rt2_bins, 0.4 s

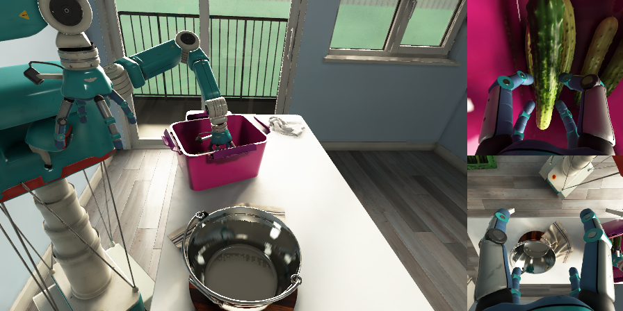R 416 52 435, 0 0 -100, 0 100 0, 126, tips 0 -73 123, 72 0 123, 0 72 123, -72 0 123. L 323 533 103, 12 9 -99, -93 -35 -15, 56, tips 0 36 123, 33 0 122, 0 -34 123, -34 0 123. Camera 915 -129 690, -53 65 -55, 76 65 5

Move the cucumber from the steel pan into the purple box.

0 128 128 128 128 128 128 0 128 128 128 128 128 128 128 128 128 128 128 128 128 128 199 128 128 128 82 128 136 128 135 128 128 128 121 128 121 128 128
